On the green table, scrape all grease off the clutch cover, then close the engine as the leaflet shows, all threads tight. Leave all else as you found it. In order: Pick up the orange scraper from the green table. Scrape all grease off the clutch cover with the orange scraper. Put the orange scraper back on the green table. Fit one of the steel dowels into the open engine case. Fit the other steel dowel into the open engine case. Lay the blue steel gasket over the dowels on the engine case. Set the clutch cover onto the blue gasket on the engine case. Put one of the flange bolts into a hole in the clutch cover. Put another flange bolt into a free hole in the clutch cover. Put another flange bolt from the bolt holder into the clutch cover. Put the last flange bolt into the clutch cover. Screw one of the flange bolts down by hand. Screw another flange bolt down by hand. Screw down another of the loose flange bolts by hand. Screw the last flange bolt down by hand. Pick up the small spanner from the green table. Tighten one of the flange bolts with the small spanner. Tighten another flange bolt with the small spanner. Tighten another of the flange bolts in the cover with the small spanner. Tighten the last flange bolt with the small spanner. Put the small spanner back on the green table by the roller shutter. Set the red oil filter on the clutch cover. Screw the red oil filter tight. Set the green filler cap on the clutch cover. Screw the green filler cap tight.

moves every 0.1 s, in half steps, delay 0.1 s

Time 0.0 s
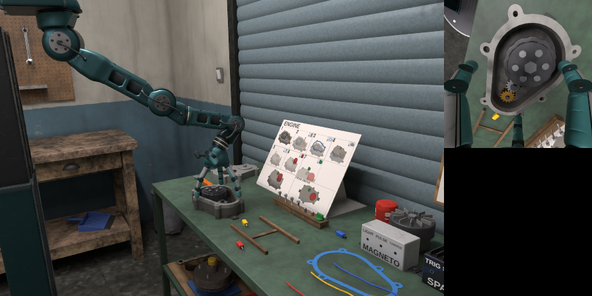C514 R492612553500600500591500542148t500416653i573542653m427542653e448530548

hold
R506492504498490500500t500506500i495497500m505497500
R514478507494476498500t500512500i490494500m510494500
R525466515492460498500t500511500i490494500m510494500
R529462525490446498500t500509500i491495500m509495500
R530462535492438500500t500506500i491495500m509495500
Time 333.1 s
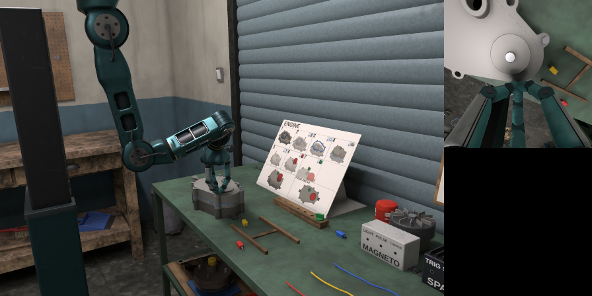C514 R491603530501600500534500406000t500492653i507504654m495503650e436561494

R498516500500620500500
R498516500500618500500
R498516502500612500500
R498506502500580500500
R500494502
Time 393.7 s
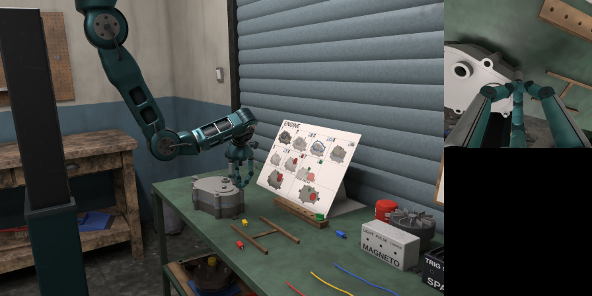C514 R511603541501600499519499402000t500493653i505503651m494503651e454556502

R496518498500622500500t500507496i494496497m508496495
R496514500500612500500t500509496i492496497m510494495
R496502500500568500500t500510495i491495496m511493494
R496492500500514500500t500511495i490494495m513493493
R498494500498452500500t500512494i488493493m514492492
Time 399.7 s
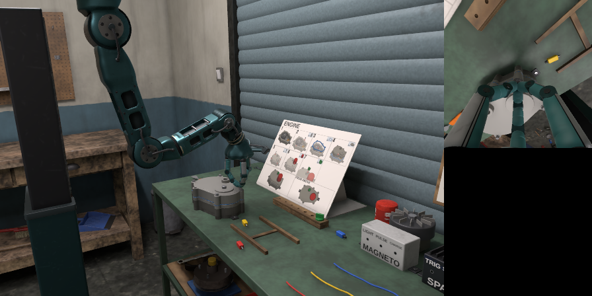C514 R511603541500600500430500428000t500491652i506503651m492505652e442560499

R502500500500466500500
R500500498500464500500
R500500498500464500500
R500500500500464500500
R500500502500466500500
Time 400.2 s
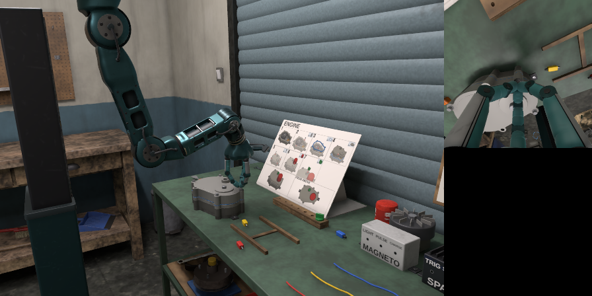C514 R511603541500600500455500411000t500491652i506503651m492505652e444560499

R500500500500466500500
R502500500500464500500i497499499
R502498500500464500500
R500500500500466502500
R500500500500466502500
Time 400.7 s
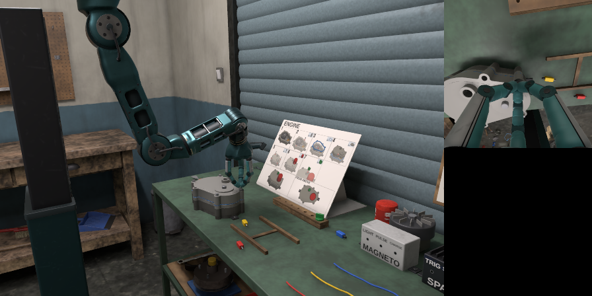C514 R511603541501600500487500401000t500491652i506503651m492505652e448558500

R500500500500464500500
R500500500500464500500
R500500500500466500500
R500500498500466500500
R500500500500464502500
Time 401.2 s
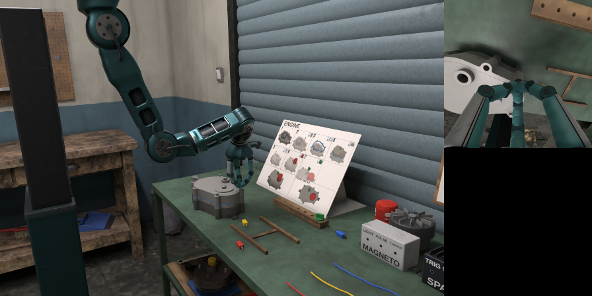C514 R511603541501600500522500403000t500491652i506503651m492505652e454557502

R500500500500464502500
R500500500500464500500m504498498
R500502500500468500500
R500512500498480500500
R500520500498500500500
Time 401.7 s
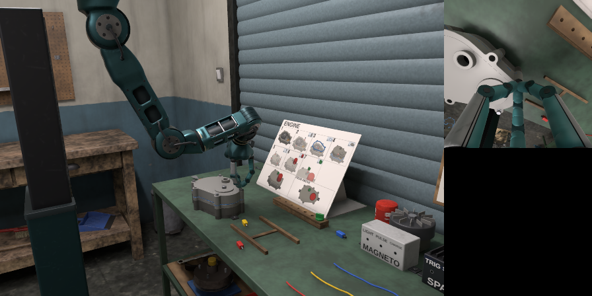C514 R511603541501600500550500413000t500491652i506503651m492504652e458555503

R498516500500548500500t500503499
R498516500500596500500i498499500
R496516500500618502500
R496516500500622502500
R496516500502620502500
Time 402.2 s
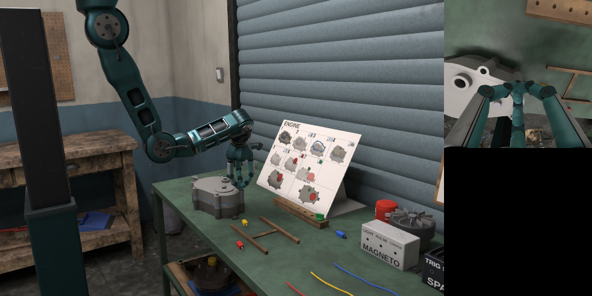C514 R512604541501600499499499400000t500491652i505503650m492505652e451558501

R496514502502612500500
R496504502502572500500
R496494502500524500500
R498492502498464500500i498499500
R500494500500412500500
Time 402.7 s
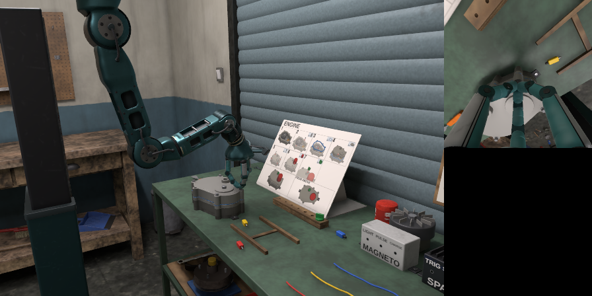C514 R511604541500600500431500427000t500491652i506503651m492505652e442560499

R500498498502386500500t500503498
R502498500502380500500
R504498500500380502500
R502500502500386502500
R502510502500424502500
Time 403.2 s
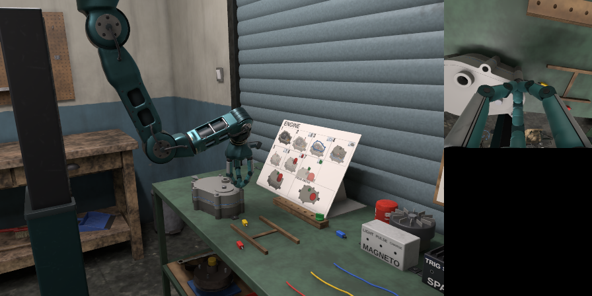C514 R511603541501600499521499402000t500491652i506503652m492504652e454557501

R500520500500476502500
R498518498500540500500
R498516498500592500500m502499500
R498516500498616502500
R498516500498622502500
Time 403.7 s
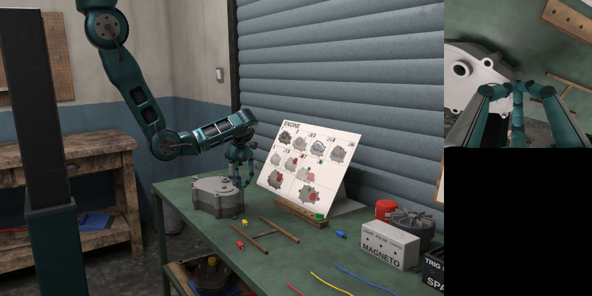C514 R511604541501600500512500401000t500491652i507504652m494503650e451558501

R498516500500620500500
R498514500502614498500i498499499
R498506502502578498500
R498494502
R498492502500470500500
